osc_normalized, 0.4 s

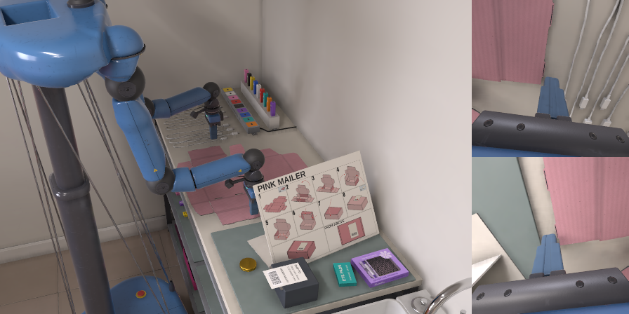R 460 -275 48, 1 1 -100, 15 99 1, 0. L 543 282 48, 0 -1 -100, 15 99 -1, 0. Base. Camera -220 -1601 1238, 35 76 -54, 90 -43 -2

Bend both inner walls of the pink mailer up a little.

[-0.003, -0.009, -0.007, -0.002, 0.006, 0.000, 1.00, 0.004, 0.010, -0.007, 0.000, 0.000, 0.000, 1.00, -0.002, 0.000, 0.000]
